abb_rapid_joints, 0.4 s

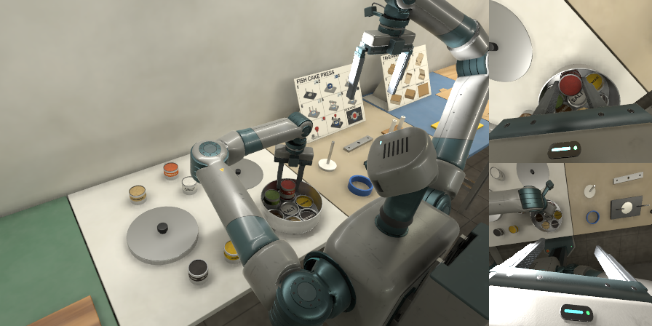R joints 163 45 -108 100 147 -115 81, 337 -278 474, 0 0 -100, -34 -94 0, 128. L joints 98 -5 -89 92 98 -90 53, 487 -167 64, 0 0 -100, -69 -73 0, 56. Torso joints 603. Camera -117 567 882, 60 -51 -61, -62 -78 5
T_ROB_R: MoveAbsJ [163.0,45.3,-107.6,100.5,147.5,-115.3,80.6], vmax, fine, tool0;
T_ROB_R: g_MoveTo 128.0;
T_ROB_L: MoveAbsJ [97.9,-4.6,-88.7,92.1,97.5,-90.4,53.4], vmax, fine, tool0;
T_ROB_L: g_MoveTo 55.6;
Set_torso [603.4];

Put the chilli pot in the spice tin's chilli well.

T_ROB_L: MoveAbsJ [97.2,-4.5,-89.2,92.4,96.8,-90.0,53.6], vmax, fine, tool0;
T_ROB_L: g_MoveTo 45.7;
